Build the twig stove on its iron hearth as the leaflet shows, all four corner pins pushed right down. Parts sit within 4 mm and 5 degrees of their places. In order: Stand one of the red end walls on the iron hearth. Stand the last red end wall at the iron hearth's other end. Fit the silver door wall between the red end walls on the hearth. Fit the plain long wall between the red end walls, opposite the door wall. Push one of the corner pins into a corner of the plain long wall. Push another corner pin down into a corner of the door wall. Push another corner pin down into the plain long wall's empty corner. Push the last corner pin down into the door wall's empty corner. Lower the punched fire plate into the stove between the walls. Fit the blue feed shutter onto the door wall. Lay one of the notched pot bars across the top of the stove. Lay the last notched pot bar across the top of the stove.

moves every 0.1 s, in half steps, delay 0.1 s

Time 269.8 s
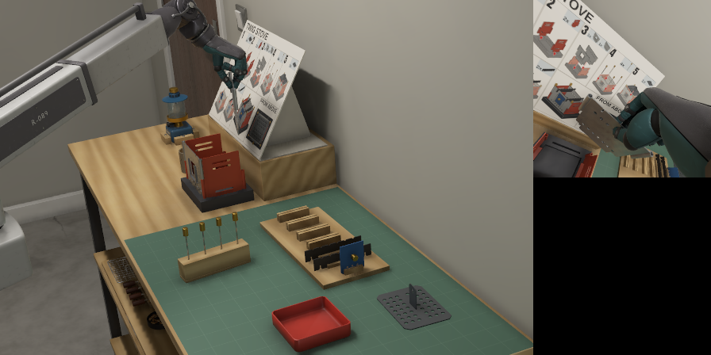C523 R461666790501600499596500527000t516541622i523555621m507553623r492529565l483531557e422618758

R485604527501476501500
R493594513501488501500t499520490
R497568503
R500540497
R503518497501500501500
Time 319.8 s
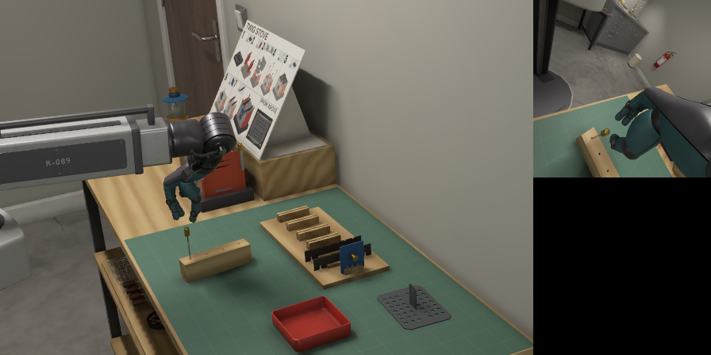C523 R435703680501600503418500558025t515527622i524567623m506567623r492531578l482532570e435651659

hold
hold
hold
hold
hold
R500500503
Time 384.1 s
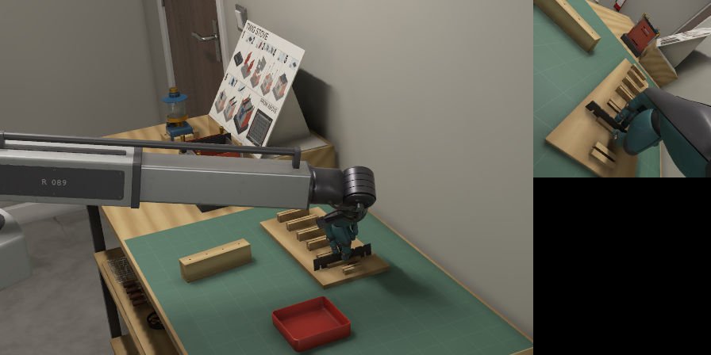C523 R518731676511599505461500592013t515534622i524562623m506562623r491531578l481533570e502677646

Rt500504500m500495500
Rt500505500i500496499m500495500l501500501
Rt500505500i500496499m500494500
Rm500495500
Rt500504500i500501500m500495500
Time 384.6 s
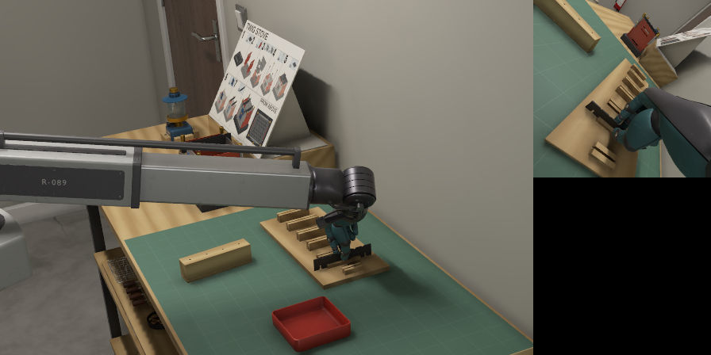C523 R518731676511599505461500592001t515540622i524557622m507555624r491531578l482532570e502677646

Rt500499499m500500499
hold
R500502500i500501501
Ri500503501
Rt501507497i499502500m499495498r500500499l500500499
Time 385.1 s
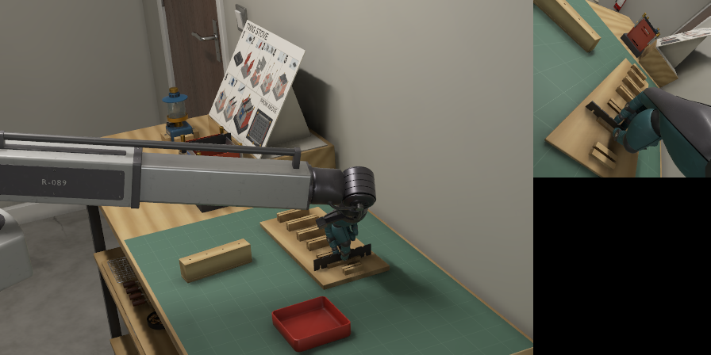C523 R518731676511599505461500592004t515539622i524559622m507556623r491531578l482532570e502677646

Rt502515494i499497499m499491496r500499496l501499496
Rt502520491i499493498m499489495
Rt502517492r500499496l502499496
Rt502516493m499487494r500499496l502500496
Rr500499496l502500496
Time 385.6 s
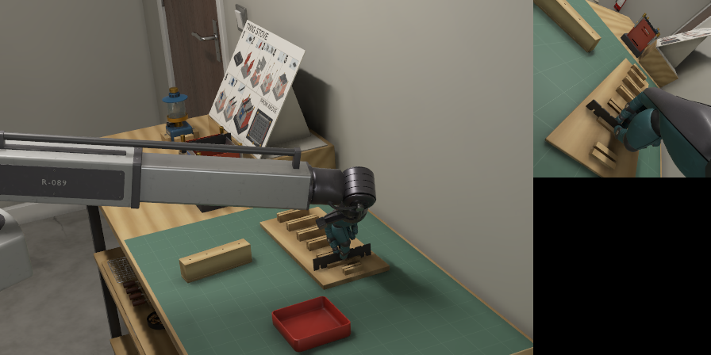C523 R518731676511599505461500592000t516543620i523557621m506555623r491530574l483531565e502677646

Rr500499496l501499496
Rm498487493r500499496l500499496
R501498501
R501488501r500499496l500500497
R500474503r500499496
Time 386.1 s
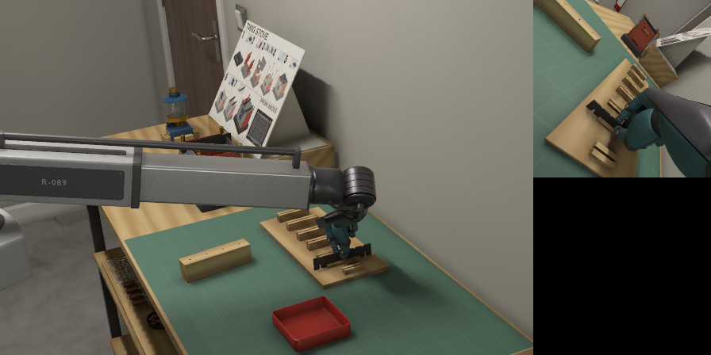C523 R518730676511599505461500592000t515543621i523557621m504555623r492529568l483530559e502676646

R496456504
R493444510t502515493i499495498m501489494r500500497
R480450531499498501500
R465464555499496501500
R449470577500496500500
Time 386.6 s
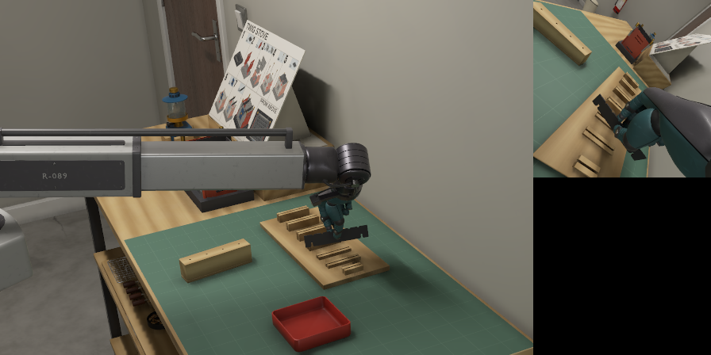C523 R515719681511599504460500592000t517544621i523559622m507553622r492528566l483530557e500667649

R438472591500494500500
R435470596499492499500t499514493i499493498m498490495r500501497
R437468598500492500500
R437468598500494500500
R435468596500494500500
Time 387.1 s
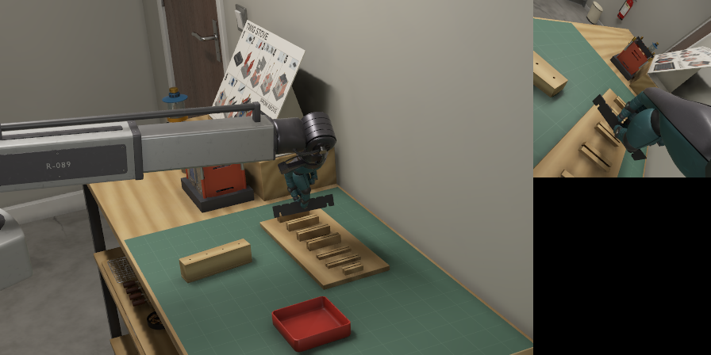C523 R498711706511599504455501589000t516544620i523559622m505553622r492529564l483531557e486659671

R435468596500492500500
R435468596500492500500
R435468596501494501500
R435468596501494501500
R437468598500492500500
